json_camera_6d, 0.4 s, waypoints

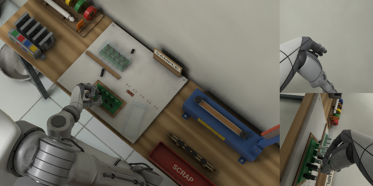R -144 6 1691, 80 -9 59, -31 -91 28, 0, tips 19 44 122, 19 61 123, 7 48 68, -11 46 60. L -319 -322 1123, 95 16 25, -17 98 2, 104, tips 9 10 133, 25 -112 135, 7 -113 135, -11 -113 131. Camera 1665, 1 -32 -95
{"right": {"position": [-0.144, 0.006, 1.691], "rotation": [-0.512, 0.413, 0.753, -0.314, -0.906, 0.284], "gripper": 0.000, "thumb": [0.019, 0.044, 0.122], "index": [0.019, 0.061, 0.123], "middle": [0.007, 0.048, 0.068], "ring": [-0.011, 0.046, 0.060]}, "left": {"position": [-0.319, -0.322, 1.123], "rotation": [0.246, 0.062, -0.967, -0.172, 0.985, 0.019], "gripper": 0.104, "thumb": [0.009, 0.010, 0.133], "index": [0.025, -0.112, 0.135], "middle": [0.007, -0.113, 0.135], "ring": [-0.011, -0.113, 0.131]}}

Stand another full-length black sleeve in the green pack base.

{"right": {"position": [-0.146, 0.008, 1.694], "rotation": [-0.514, 0.420, 0.748, -0.312, -0.904, 0.293], "gripper": 0.000, "thumb": [0.019, 0.049, 0.120], "index": [0.020, 0.057, 0.121], "middle": [0.007, 0.048, 0.068], "ring": [-0.011, 0.045, 0.061]}, "left": {"position": [-0.319, -0.323, 1.123], "rotation": [0.246, 0.062, -0.967, -0.171, 0.985, 0.020], "gripper": 0.104, "thumb": [0.009, 0.010, 0.133], "index": [0.025, -0.112, 0.135], "middle": [0.007, -0.113, 0.135], "ring": [-0.011, -0.113, 0.131]}}
